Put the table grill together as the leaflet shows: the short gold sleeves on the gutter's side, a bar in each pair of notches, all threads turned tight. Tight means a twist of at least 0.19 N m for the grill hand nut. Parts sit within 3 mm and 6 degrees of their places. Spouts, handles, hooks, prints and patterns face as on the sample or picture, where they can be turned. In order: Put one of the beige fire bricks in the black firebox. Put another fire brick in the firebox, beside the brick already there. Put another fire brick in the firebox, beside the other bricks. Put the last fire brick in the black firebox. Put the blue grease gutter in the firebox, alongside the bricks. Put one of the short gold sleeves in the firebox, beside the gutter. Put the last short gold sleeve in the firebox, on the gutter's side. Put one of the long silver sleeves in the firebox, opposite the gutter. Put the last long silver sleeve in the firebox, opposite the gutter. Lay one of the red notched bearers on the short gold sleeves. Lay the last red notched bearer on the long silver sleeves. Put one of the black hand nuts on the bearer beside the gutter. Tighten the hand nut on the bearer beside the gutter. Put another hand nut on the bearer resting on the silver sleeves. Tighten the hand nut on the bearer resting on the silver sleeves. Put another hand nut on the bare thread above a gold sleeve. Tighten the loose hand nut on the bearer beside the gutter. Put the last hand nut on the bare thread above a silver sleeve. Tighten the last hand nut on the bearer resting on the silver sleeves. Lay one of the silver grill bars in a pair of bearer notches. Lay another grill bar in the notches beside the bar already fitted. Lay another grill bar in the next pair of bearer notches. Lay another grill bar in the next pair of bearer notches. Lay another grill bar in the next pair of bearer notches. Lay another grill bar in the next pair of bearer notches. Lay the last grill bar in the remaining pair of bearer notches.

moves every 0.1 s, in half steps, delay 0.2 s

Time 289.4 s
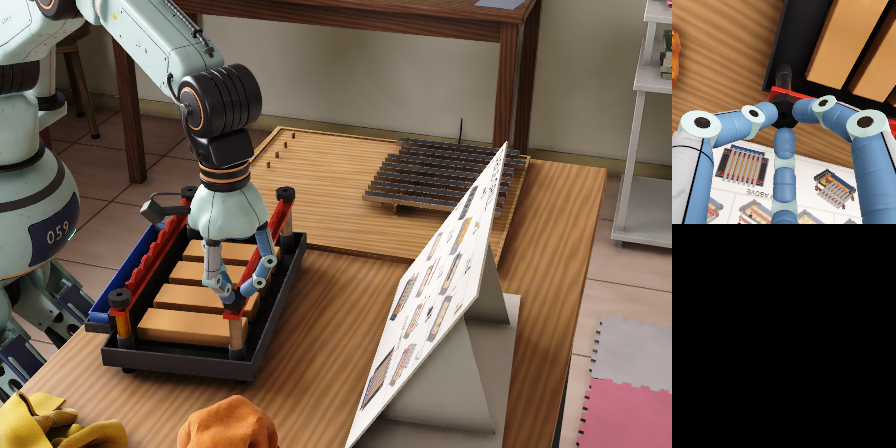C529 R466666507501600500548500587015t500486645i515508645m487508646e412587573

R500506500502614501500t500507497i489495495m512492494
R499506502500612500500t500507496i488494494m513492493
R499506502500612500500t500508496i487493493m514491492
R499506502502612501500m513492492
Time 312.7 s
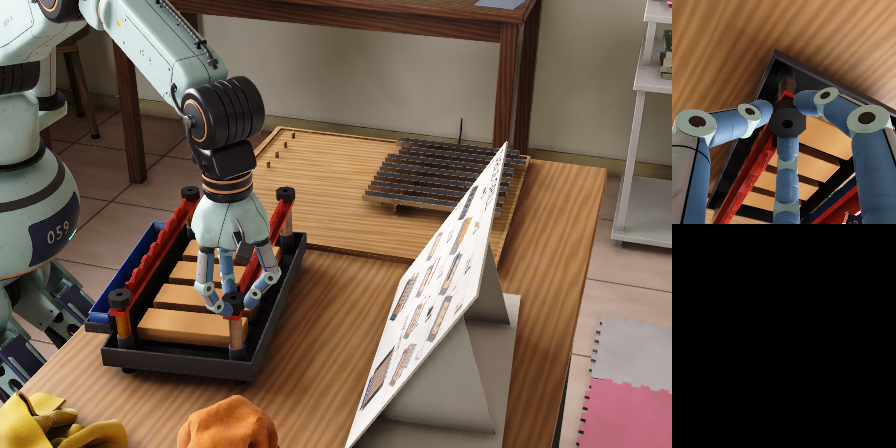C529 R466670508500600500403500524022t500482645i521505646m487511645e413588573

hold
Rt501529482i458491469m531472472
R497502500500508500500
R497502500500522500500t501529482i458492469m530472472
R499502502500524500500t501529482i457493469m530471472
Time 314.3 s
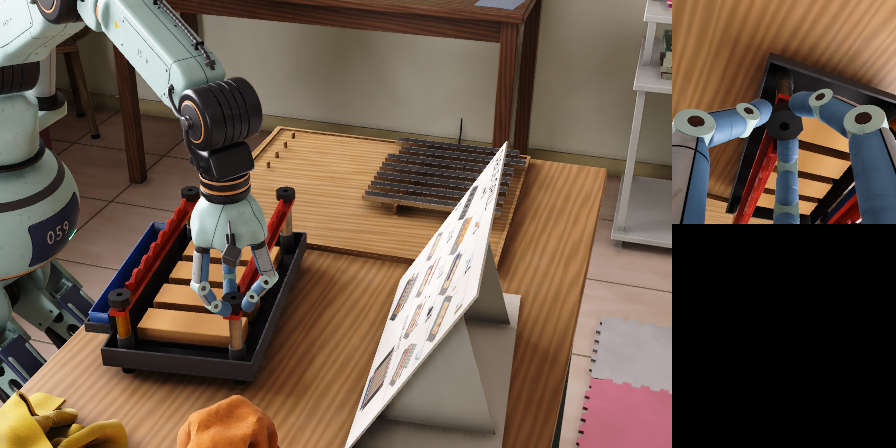C529 R466670507500600500407500537024t500480646i520502646m484513646e413588573

Rt500495500i504507500m493501501
Ri502507501m496499501
Ri500505501
R500490500t500499501
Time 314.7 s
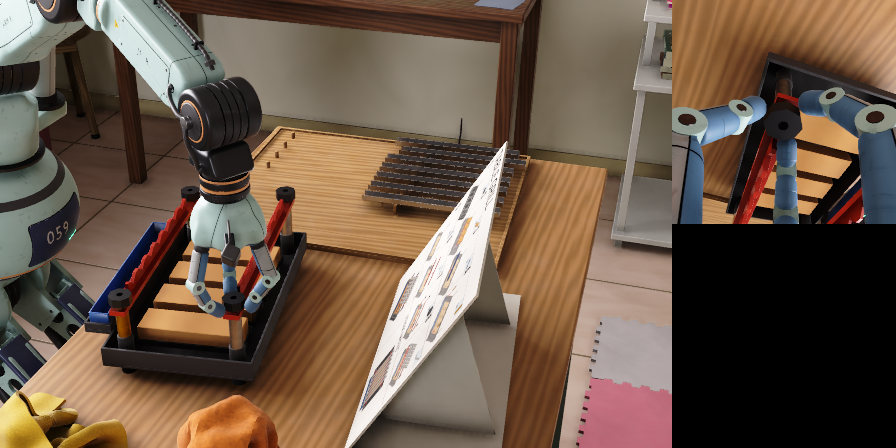C529 R466670507500600500407500537035t500475646i524509646m478515646e413587573

R500472500m499499500
R500460500
R500458500
R500468500
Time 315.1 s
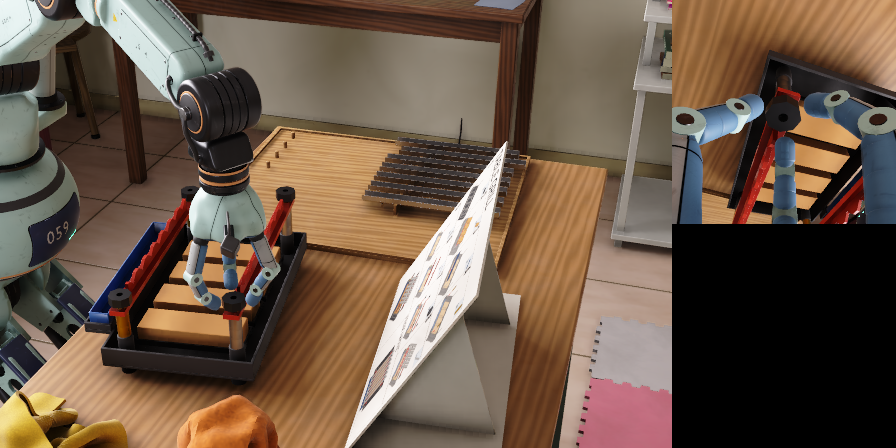C529 R466666507500600500407501537037t500473647i524513647m477514646e412587573

R500484500
hold
hold
hold
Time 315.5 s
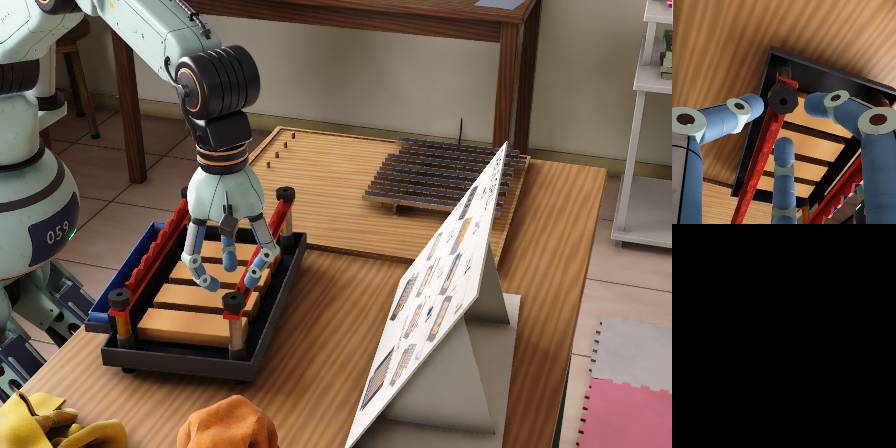C529 R466661507500600500407500537037t500473647i524513647m477513646e412585574

B500503500
B500507500
B500513500
B500518501
B500522501
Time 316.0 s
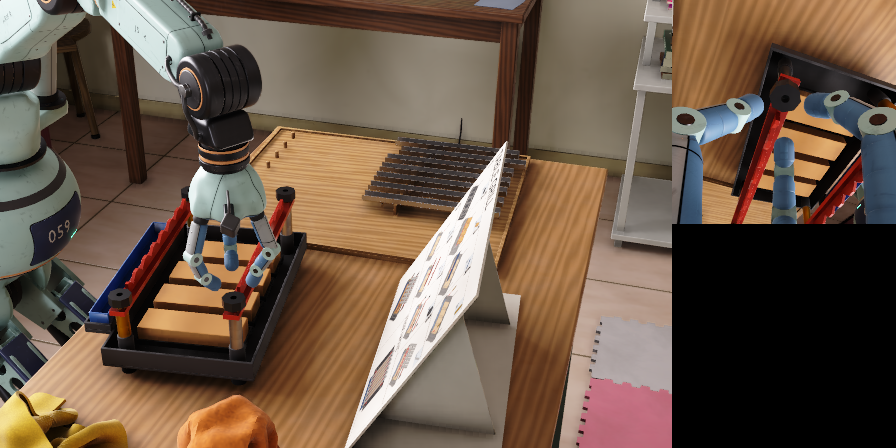C529 R466661509500600500407500537037t500473647i524513647m477513646e412585575

B500526501
B500529500
B501532500
B501535501
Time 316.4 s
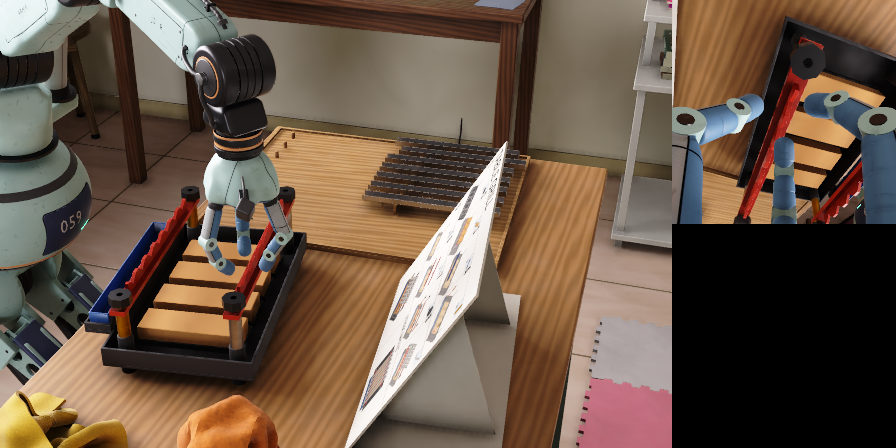C529 R470661519500600500407500537037t500473647i524513647m477513646e415585584

B500536501
B500537501
B500536501
B500536501
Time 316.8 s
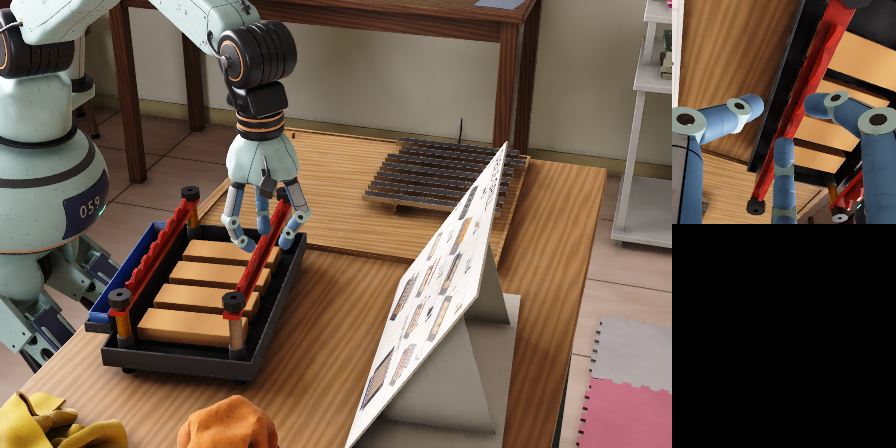C529 R475661531500600500407500537037t500473647i524513647m477513646e421585598

B500534501
B501532501
B501529500
B500526500
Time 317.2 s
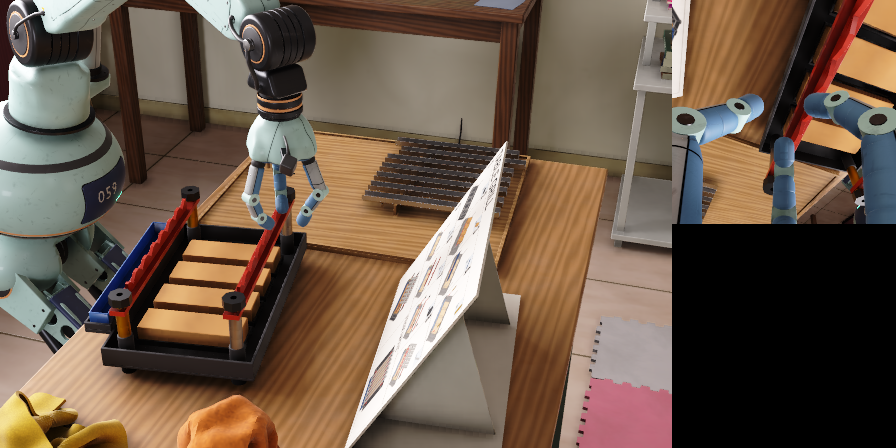C529 R481661548500600500407500536037t500473647i524513647m477513646e426585613

B500522500
B500517501
B500513501
B500508500
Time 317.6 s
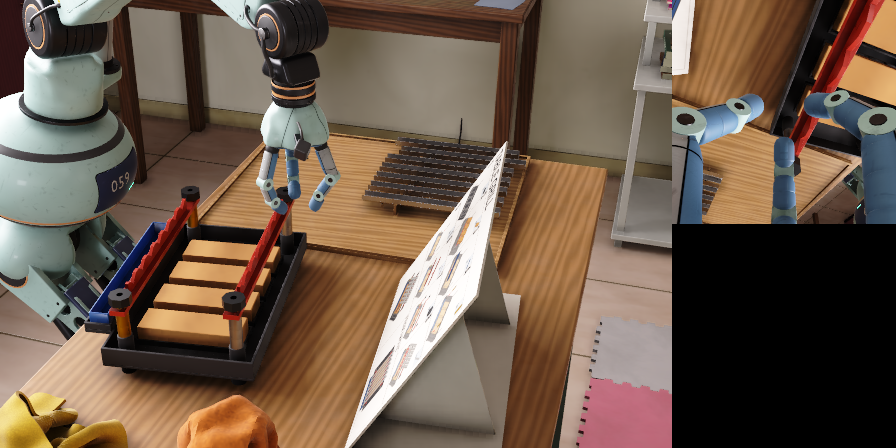C529 R485661558500600500407500536037t500473647i524513647m477513646e430585623

hold
hold
hold
hold
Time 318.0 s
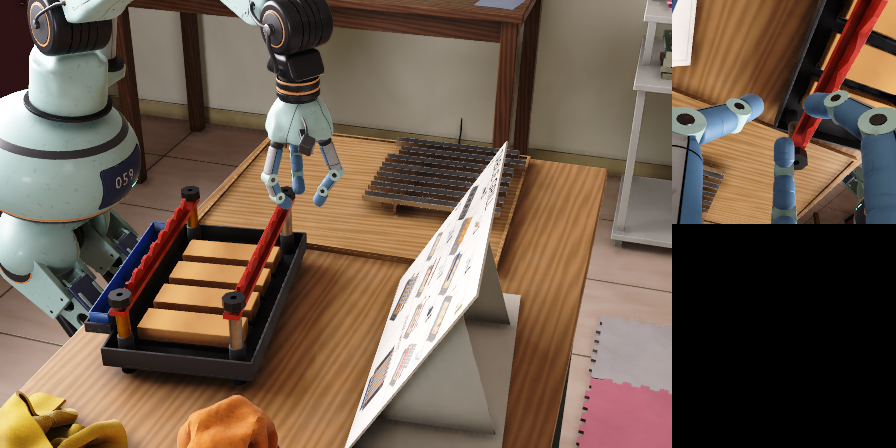C529 R486661561500600500407500536037t500473647i524513647m477513646e431585627

hold
R509502515500494500500t500509500i492496500m507496500
R521506535498486499500t500513500i489494500m510494500
R537508559498476499500t500509500i492496500m508496500
